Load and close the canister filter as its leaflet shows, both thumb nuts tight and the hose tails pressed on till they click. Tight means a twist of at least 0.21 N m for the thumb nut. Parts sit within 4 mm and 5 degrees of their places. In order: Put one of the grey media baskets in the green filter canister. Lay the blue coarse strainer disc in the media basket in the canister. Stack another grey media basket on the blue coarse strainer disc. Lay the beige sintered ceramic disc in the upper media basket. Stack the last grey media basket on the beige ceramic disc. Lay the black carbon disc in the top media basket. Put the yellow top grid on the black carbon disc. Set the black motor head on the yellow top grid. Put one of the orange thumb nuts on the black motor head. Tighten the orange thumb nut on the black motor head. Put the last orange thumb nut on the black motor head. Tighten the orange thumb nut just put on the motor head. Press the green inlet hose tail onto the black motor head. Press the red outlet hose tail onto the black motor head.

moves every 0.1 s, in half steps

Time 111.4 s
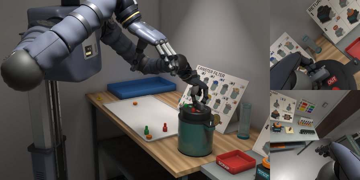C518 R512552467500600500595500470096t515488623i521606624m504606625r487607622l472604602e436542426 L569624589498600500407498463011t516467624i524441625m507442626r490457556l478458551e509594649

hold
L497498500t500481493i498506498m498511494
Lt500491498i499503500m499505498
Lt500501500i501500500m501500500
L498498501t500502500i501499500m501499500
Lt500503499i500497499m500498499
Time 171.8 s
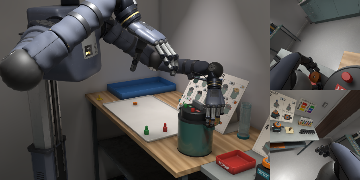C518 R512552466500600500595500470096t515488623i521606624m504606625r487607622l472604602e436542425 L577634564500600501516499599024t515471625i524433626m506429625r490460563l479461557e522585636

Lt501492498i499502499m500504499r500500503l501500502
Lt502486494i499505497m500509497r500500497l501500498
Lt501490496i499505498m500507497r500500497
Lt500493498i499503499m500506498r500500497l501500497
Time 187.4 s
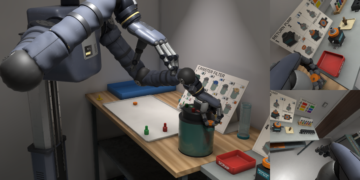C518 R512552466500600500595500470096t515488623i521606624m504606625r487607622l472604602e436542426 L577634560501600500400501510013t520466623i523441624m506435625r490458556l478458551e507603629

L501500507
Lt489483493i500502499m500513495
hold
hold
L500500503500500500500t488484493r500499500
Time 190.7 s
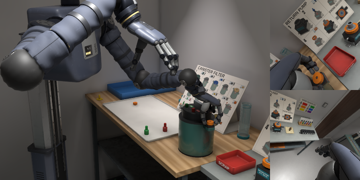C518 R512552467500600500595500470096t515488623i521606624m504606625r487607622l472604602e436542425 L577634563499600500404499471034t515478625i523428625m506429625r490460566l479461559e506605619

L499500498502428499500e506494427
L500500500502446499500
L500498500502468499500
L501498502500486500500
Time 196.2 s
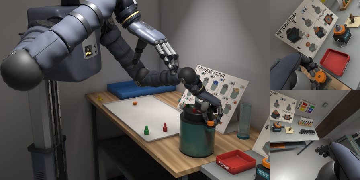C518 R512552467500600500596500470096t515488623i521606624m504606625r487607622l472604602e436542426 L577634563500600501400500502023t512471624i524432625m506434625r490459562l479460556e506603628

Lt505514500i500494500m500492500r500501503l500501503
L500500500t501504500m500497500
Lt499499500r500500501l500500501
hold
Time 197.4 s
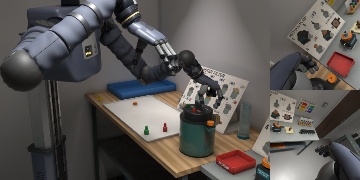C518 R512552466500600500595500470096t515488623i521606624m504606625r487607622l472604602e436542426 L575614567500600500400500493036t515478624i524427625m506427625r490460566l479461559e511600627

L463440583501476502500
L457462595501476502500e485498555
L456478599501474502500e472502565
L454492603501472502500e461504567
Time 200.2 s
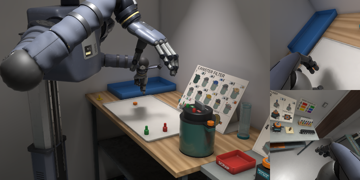C518 R512552467500600500595500470096t515488623i521606624m504606625r487607622l472604602e436542425 L507648711500600499511499401038t515480624i524427625m506427625r490459566l479461560e431587674

L461552587501478502500
L462552581503480500500
L469548570502482499500
L476540554500486500500e519504505
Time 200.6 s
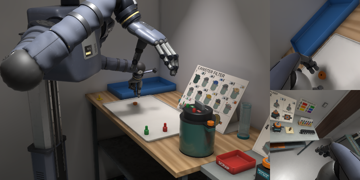C518 R512552467500600500595500470096t515488623i521606624m504606625r487607622l472604602e436542425 L499660729500600499526499403038t515480624i524427625m506427625r490459566l479461560e434590673

L485528532500492500500
L492516516503496500500
L498508504
hold
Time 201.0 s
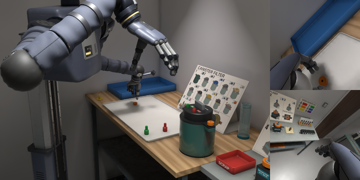C518 R512552467500600500595500470096t515488623i521606624m504606625r487607622l472604602e436542425 L497664734500600500530500405038t515480624i524427625m506427625r490459566l479461560e436590673

hold
hold
L498512501
L497528502
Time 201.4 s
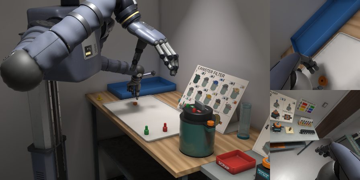C518 R512552467500600500595500470096t515488623i521606624m504606625r487607622l472604602e436542426 L497665734500600500530500405038t515480624i524427625m506427625r490459566l479461560e436591673

L497538500500498500500
L497542500t500496500i500504500m500504500
L500534500i500505500m500505500
L500524500t500496500i500505500m500505500
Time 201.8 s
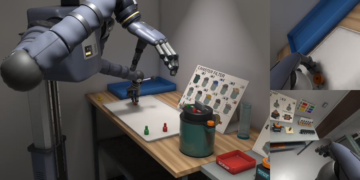C518 R512552467500600500595500470096t515488623i521606624m504606625r487607622l472604602e436542426 L496673734500600500531500405032t515477624i524430625m506430625r490459566l479461560e440594671

Lt500497500i500505500m500505500
L500502500t500497500i500505500m500505500
Lt500497500i500505500m500505500
L500500500t500501500i500505500m500501500
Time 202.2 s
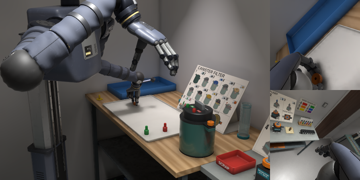C518 R512552467500600500595500470096t515488623i521606624m504606625r487607622l472604602e436542425 L496675734500600500531500405023t515474624i524436625m506436626r490459566l479461560e440595671

Li500505500
Li500506500
Lt500494499i499501499m500503499r500500499l500500499
Lt501491499i499501499m500504499r500500497l500500497
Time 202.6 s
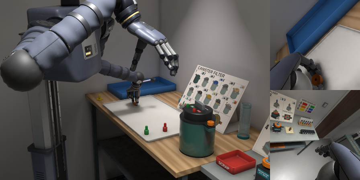C518 R512552467500600500595500470096t515488623i521606624m504606625r487607622l472604602e436542425 L496675734500600500531500405023t515476624i524440626m506436625r490459566l479461560e440595671

Lt501492499i499500499l501500497
Li499502499r500500497
L500498500t500492499i499504499m500504499r500500497l501499498
L500484500t500492498m500505498l500500498
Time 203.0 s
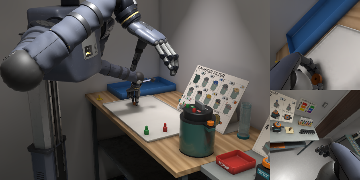C518 R512552467500600500595500470096t515488623i521606624m504606625r487607622l472604602e436542425 L496675734500600500531500405021t515474624i523438625m506437626r490459562l479461556e440595671

L502468496499502498500r500500497l500500498
L508454481499508498500r500500497l500500498e475480510
L517448464500512500500e471480508
L530446441500518500500r500499498l500499498e471484502
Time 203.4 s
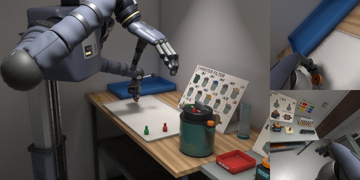C518 R512552467500600500595500470096t515488623i521606624m504606625r487607622l472604602e436542426 L498666730500600500526500403021t515474624i523439625m506437625r490460559l479460554e435591672

L539448423500524500500t501491498i500504499e473488501
L543450415500530500500t501489498i500505499m500505498r499499498l500499498e478488502
L543454413500532500500t501488497i499505498m500506497e484490502
L542458411500532500500r499499499l500499499e491490505
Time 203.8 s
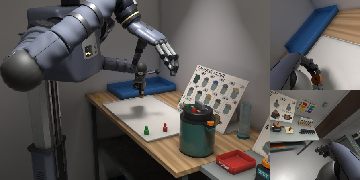C518 R512552467500600500595500470096t515488623i521606624m504606625r487607622l472604602e436542426 L507654712500600500505500400020t515474624i524439625m507437625r490458557l478459552e430589673

L543460413498534501500m499506498r500499499e499490508
L545460411498536501500e506490511
L546462410499536498500e513490513
L545464411499536498500
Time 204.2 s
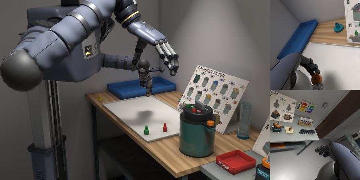C518 R512552467500600500595500470096t515488623i521606624m504606625r487607622l472604602e436542426 L517646693500600500479501402020t515473624i523439625m506437625r490458556l478458551e431586675

L543466413498538501500t500491498i500504499r500499499
L544466414500538500500t500490498i500505499
L544468414499536498500t500491498i499504499e538494519
L544468414497536500500t500492498m500505498e546492520
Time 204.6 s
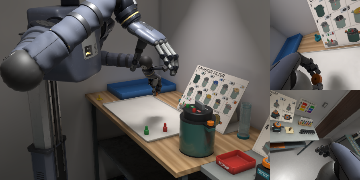C518 R512552467500600500595500470096t515488623i521606624m504606625r487607622l472604602e436542425 L527638674501600500453501412020t515474624i524439625m506437625r490457556l478458551e438586678

L543468413498538501500i499503499e554496516
L545470411500538500500e561500513
L546470410500536500500e567502511
L548470409499536498500e574504503
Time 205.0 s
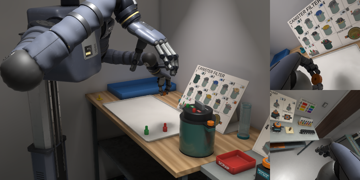C518 R512552467500600500595500470096t515488623i521606624m504606625r487607622l472604602e436542426 L537632654500600501430501429021t515474624i524439625m506437625r490457556l478458551e451585681

L547470407499536498500t500490498i500504499e577506498
L545472408498534501500t500489498m500506498
L547472407498532501500i499505499
L547474407499530498500
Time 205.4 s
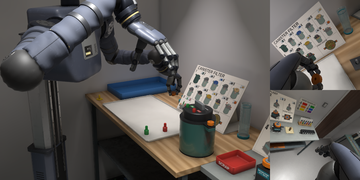C518 R512552467500600500595500470096t515488623i521606624m504606625r487607622l472604602e436542426 L547625634500600500414500449020t515473624i524439625m506437625r490457556l478458551e469588679

L547478407499528498500t500489497
L541482417498524501500
L534488430498518501500t500491498i499504499
L523498451499512498500t500492498i500503499m500505498
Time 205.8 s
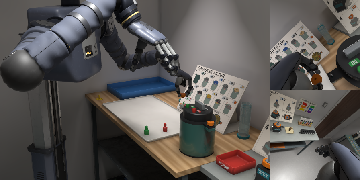C518 R512552466500600500595500470096t515488623i521606624m504606625r487607622l472604602e436542426 L556621616500600500406500465020t515473624i524439626m506437625r490457556l478458551e484594669

L515504473499506498500t499493498
L504504489
L500502497
hold
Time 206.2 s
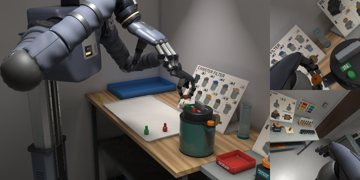C518 R512552467500600500595500470096t515488623i521606624m504606625r487607622l472604602e436542426 L558622612500600500405500468021t514474624i524440625m506437625r490457556l478458551e487595666

hold
hold
L503504500
L504508499t501492498i499502499r500500501
L504510499
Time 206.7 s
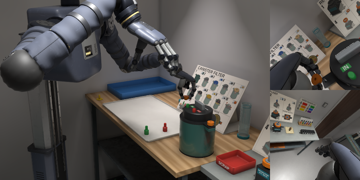C518 R512552467500600500595500470096t515488623i521606624m504606625r487607622l472604602e436542426 L559623612500600500405500468021t514474624i524440625m506437625r490457556l478458551e486596666

L504508499
L506508498
L506510498
L504510499
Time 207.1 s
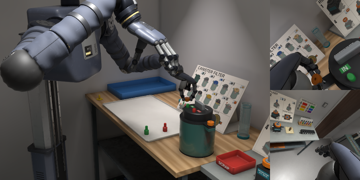C518 R512552467500600500595500470096t515488623i521606624m504606625r487607622l472604602e436542426 L560625612500600500405500468021t515474624i524439625m506437625r490457557l478458551e487596665

L502510499500500503500
L500512500
L500512500
L500510500
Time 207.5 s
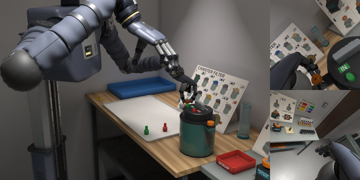C518 R512552467500600500595500470096t515488623i521606624m504606625r487607622l472604602e436542426 L560628612499600500405499468021t515474624i524439625m506437625r490457557l478458551e486597665

L500510500
L500512500
L500512500
L500510500
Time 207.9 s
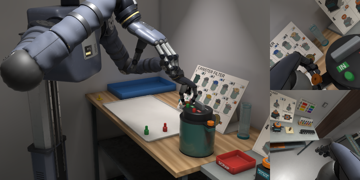C518 R512552467500600500595500470096t515488623i521606624m504606625r487607622l472604602e436542426 L560630612499600500405499468021t515474624i524439625m506437625r490457557l478458551e485597664

L500510500
L500512500
L500512500
hold
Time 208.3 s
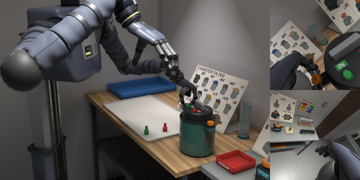C518 R512552467500600500595500470096t515488623i521606624m504606625r487607622l472604602e436542426 L560633612499600500405499468021t515474624i524439625m506437625r490457557l478458551e485598664

hold
L500500500502510499500
L500502500500524497500t501489498i499504499m500506498
L500502500499548498500t500488498r500500499e495454552
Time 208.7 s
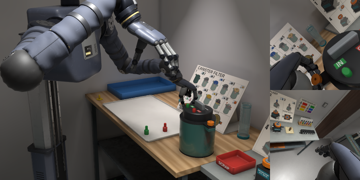C518 R512552466500600500595500470096t515488623i521606624m504606625r487607622l472604602e436542426 L561633611500600500403500476020t515474624i524440625m506437625r490457557l478458551e484596667

L501500502500570500500t500487497i499505498m500506497
L501502502500580500500t500485496m500507497
L501502502500578500500t500484496i499506498m500508497
L502500503500562500500t499483495
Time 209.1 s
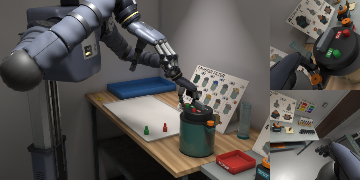C518 R512552467500600500595500470096t515488623i521606624m504606625r487607622l472604602e436542426 L560633611500600501405500530020t516473624i523440625m506438625r490457556l478458551e485581680

L502500503497542500500t499487497i499505499m500506498
L504500502497522500500t499496499i500502499m500502499
L504500502500510500500t500501500i500499500m500499500
Lt499502500i500498500m500498500
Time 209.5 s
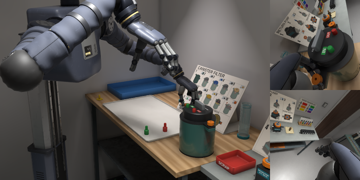C518 R512552466500600500595500470096t515488623i521606624m504606625r487607622l472604602e436542426 L560633611500600500413500549022t517475624i524439625m506437625r490457556l478458551e486574683

Lt499503500i500497500m500496500
Lt499503500i500496500m500495500
Lt499503500
hold
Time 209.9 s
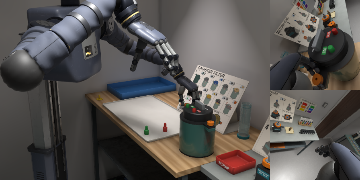C518 R512552467500600500595500470096t515488623i521606624m504606625r487607622l472604602e436542426 L561633612500600500413500550030t517479624i524435625m506432625r490457556l478458551e486574683

L498500501500498500500t499500500i500496500m500498500r500501502l500501501
L497502502500486500500t499498500i500496500m500498500r500503503l500501504
L497502502500468500500r500502506l500501503
L497502500500442500500t499498500i500498500r500501504l501501505
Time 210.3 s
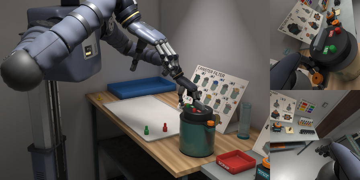C518 R512552467500600500595500470096t515488623i521606624m504606625r487607622l472604602e436542426 L560633612500600500408500539032t516478624i524431625m506430625r490460560l478460554e485577682

L497500500500418500500l500500503
L500498500500404500500r500500502l500500503
L502498499502400499500t500495500i500503500m500503500r500500504l501501503
L500500497502408499500i500510500m500510500
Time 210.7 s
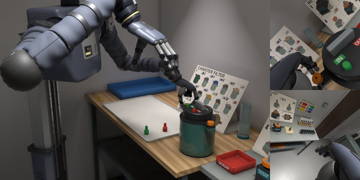C518 R512552467500600500595500470096t515488623i521606624m504606625r487607622l472604602e436542426 L560633612500600499404500473030t515476624i524430625m506431625r490460564l478460558e483596667

L500500497501422502500t500495500m500504500e523554416
L502500499501444502500t501500500i500505500m500505500
L500500500503466500500t501495499i499500499m500502499
L500500500503484500500t502488497i499502499m500505498r500500498l500500498
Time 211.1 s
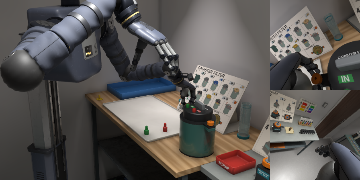C518 R512552466500600500595500470096t515488623i521606624m504606625r487607622l472604602e436542426 L560633612500600500424500435023t514475625i524437625m506436626r490460566l479461560e487604653

L500500500500496500500t502486497i499504499m500506498r500500497l500500497
L498500501500508500500t502487497l501500497
L498500501500522500500t502487497i499505499m499507498r500500497l501499497
L500500500500548500500r500500497
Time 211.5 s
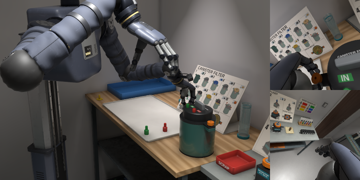C518 R512552466500600500595500470096t515488623i521606624m504606625r487607622l472604602e436542425 L560633612500600500421501439021t516473624i524437625m506436625r490460562l479461556e486604655

L501500502500572500500t500488497l500500498
L500500503500590500500t500487496r500500497l500500498e486426598
L500500503498602501500t499484496i499506498m500507497l500500498
L501500502498598501500t499483495i499507498r500499497l500499498
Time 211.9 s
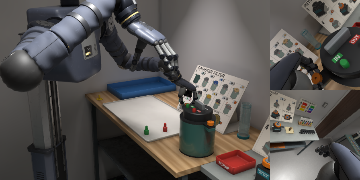C518 R512552466500600500595500470096t515488623i521606624m504606625r487607622l472604602e436543426 L560633612500600501400500499021t517473624i523437625m506437625r491460559l479460553e483589674

L501500502500584500500t498483495i499508497m500508496l500499498
L501500502499562498500
L502500503497540500500t498487497i499506499m500506498
L502498503500522500500t500495499i500502500m500502500
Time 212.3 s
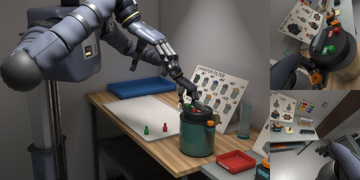C518 R512552466500600500595500470096t515488623i521606624m504606625r487607622l472604602e436543426 L560633612500600500411500545020t516473624i523437625m506437625r491459557l479459552e485575683

L502500503500510500500t500501500i500499500m500499500r500500501l500500501
Lt500502500i500498500m500498500
Lt499503500i500497500m500497500
Lt499504500i500496500m500496500
